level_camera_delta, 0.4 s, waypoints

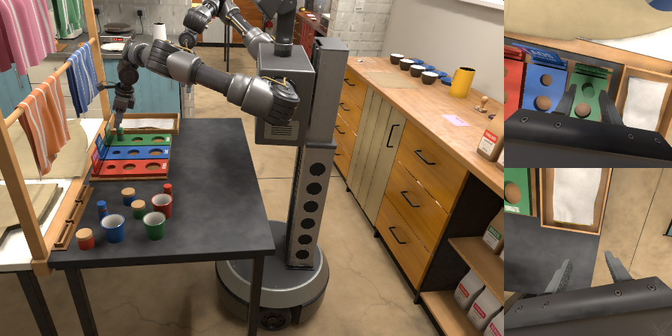R -265 554 1557, -10 99 -1, -49 -4 87, 61. L -489 619 1295, -29 96 -4, -12 0 99, 42. Base. Camera 722, 3 52 85, 100 -5 0

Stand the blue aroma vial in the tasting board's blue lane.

R500500500 L530490341500500500500 B500500500
